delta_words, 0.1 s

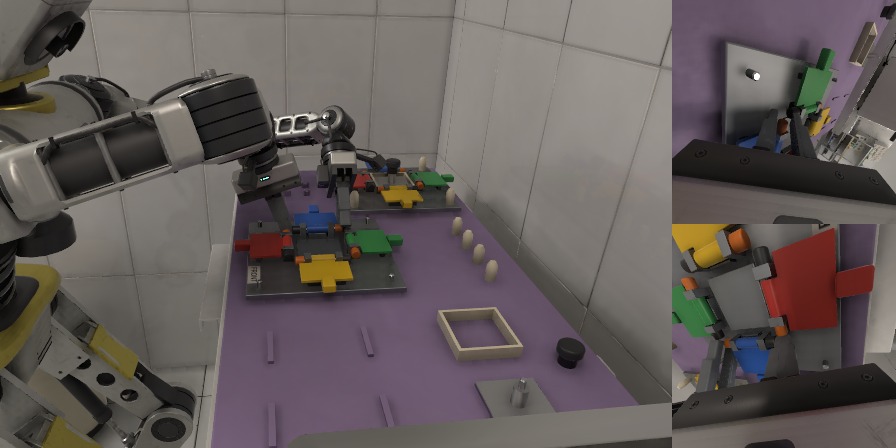R -81 413 824, 31 95 4, -94 31 -12, 0. L 27 414 843, 9 69 -72, 9 -72 -69, 19. Base. Camera 461, 1 44 90, 100 -3 0

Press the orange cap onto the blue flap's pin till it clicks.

R up 6 tipaway 0 L up 5 away 5 open 10 B500500500
